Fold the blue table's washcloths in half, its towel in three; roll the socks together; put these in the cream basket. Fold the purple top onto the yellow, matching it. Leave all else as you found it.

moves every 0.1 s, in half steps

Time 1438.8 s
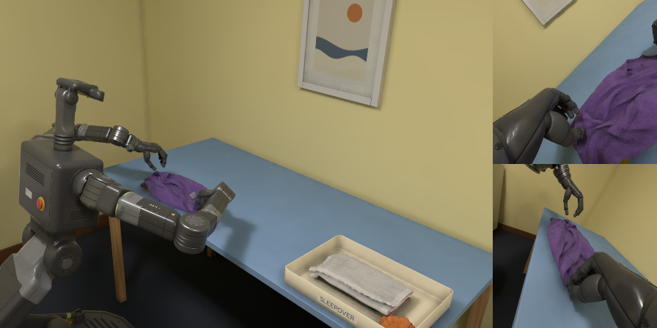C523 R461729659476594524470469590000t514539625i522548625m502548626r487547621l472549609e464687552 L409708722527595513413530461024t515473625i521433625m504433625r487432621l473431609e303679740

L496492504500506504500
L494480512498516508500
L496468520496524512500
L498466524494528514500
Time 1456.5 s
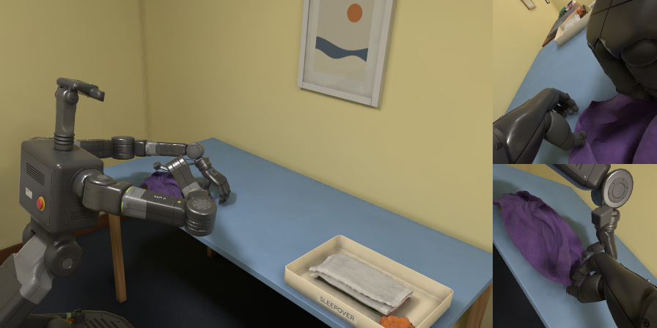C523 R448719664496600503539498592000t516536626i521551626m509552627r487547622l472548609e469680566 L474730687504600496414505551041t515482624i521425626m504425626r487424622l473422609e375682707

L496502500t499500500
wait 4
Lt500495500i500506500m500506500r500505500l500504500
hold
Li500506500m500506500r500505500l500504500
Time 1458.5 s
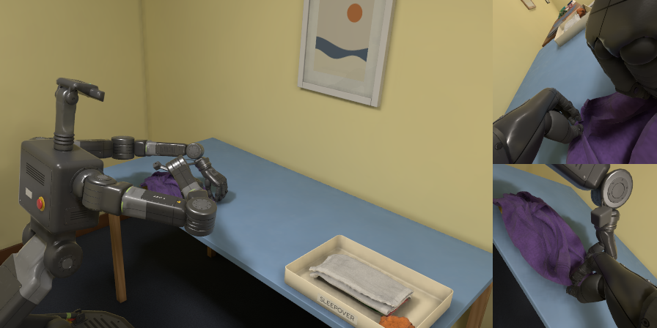C523 R448719664496600503538498592000t516536626i521551626m509552627r487547622l472548609e469680566 L474730687504600496414505551003t515468625i521450625m504450626r487446622l473442609e375682707

Lt502482494i499509497m500504498r501507500l500509500
Lt503471488i498515494m501507496
L498502500t504467486i498518492m501509496
hold
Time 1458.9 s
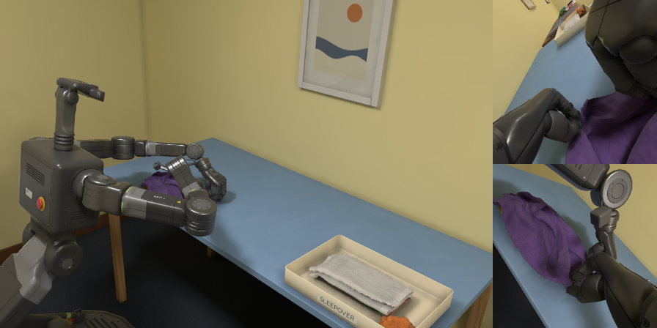C523 R448719664496600503539498592000t516536626i521551626m509552627r487547622l472548609e469680566 L474730687504600496414505551000t514462623i524452625m505450625r488453622l473451610e375682707

hold
Lt505472487i497518492m500511495
hold
L498502500
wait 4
L496502500
hold
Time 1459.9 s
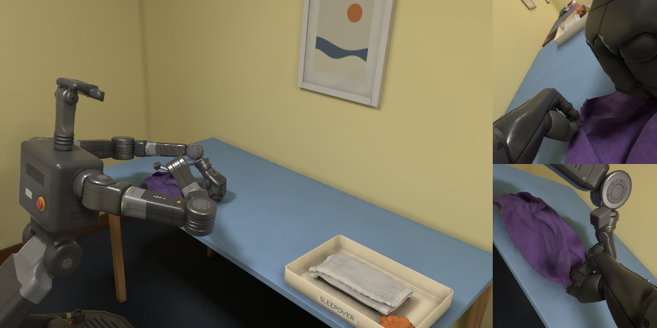C523 R448719664496600503538498592000t516536626i521551626m509552627r487547622l472548609e469680566 L474730687504600496414505551000t513461623i521451625m505450626r488453622l473451609e375682707

hold
L496500500
L494502500
L494502502
hold
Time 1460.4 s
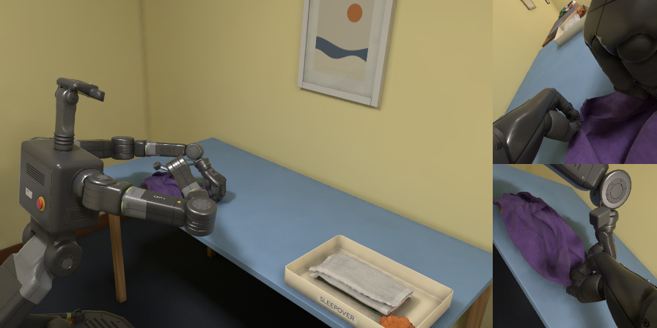C523 R448719664496600503538498592000t516536626i521551626m509552627r487547622l472548609e469680566 L474730687504600496414506551000t513461623i521451625m505450626r488453622l473451609e375682708

hold
hold
L494502502
hold
hold
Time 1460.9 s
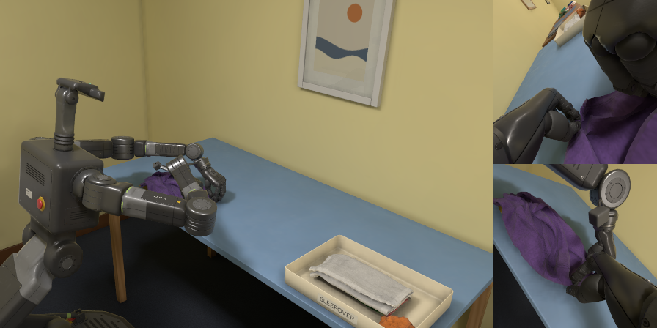C523 R448719664496600503538498592000t516536626i521551626m509552627r487547622l472548609e469680566 L473730687504600496414506551000t513461623i521451625m505450626r488453622l473451609e374682708

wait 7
R498496502 L494488506502500502500
R498496504 L490474510504500504500e502470506
R496494504500502498500 L490462512504500504500e500462506
R496494504 L490460510504500504500e502466504
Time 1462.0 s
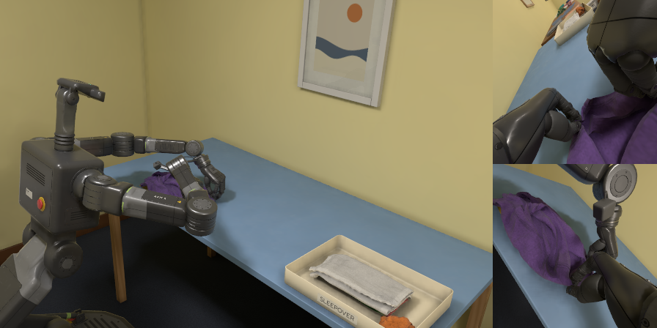C523 R448719664497600503539498592000t516536626i521551626m509552627r487547622l472548609e469680567 L472727689502600498414503551000t513461623i521451625m505450626r488453622l473451609e374678709

R496494504 L490458510504500504500e502474500
R498498504498500498500 L490462510504500504500e502478498
L494472506e502484496
L496490502
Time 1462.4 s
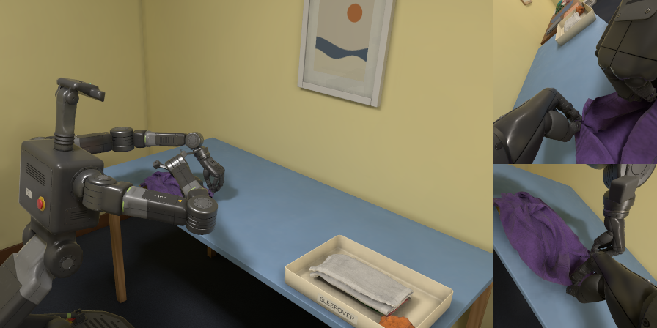C523 R448719665498600503539499592000t516536626i521551626m509552627r487547622l472548609e470680568 L471720691500600500414500551000t513461623i521451625m505450626r488453622l473451609e374673710

hold
hold
hold
R490476506498500498500 L494474508498500496500
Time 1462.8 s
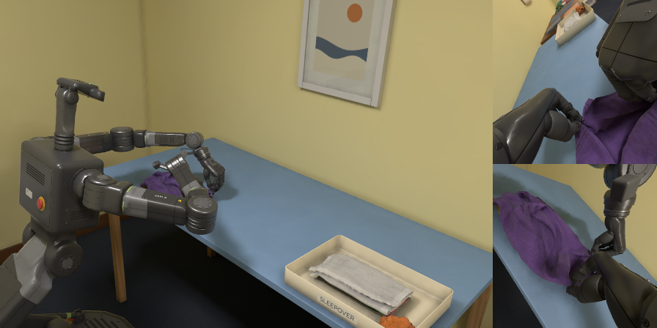C523 R448719665498600503539499592000t516536626i521551626m509552627r487547622l472548609e470680568 L471720691499600500414499551000t513461623i521451625m505450626r488453622l473451609e374673710

R482454510496500496500 L490454514496500494500
R476444516494498494500 L486442522494500494500
R474448518492498494500 L484446522492500494500
R474452520492500494500e506468552 L482450524492500494500
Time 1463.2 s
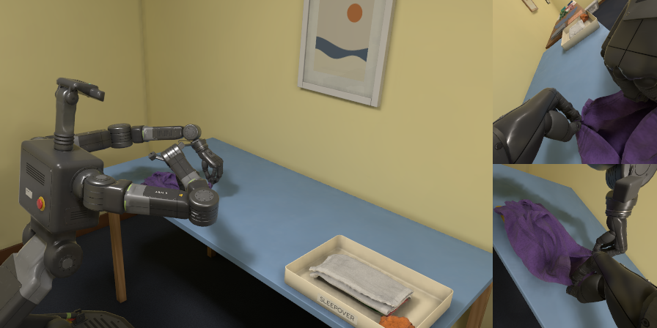C523 R444710667501600499538501592000t516536626i521551626m509552627r487547622l472548609e471676576 L469711694503600497414505551000t513461623i521451625m505450626r488453622l473451609e371670713

R474454522494500494500 L480456524494500492500
R472458524494500492500 L476458526494500492500
R468460526492498492500 L474462528492500492500
R466462530492498492500 L470464530492500492500e468494530
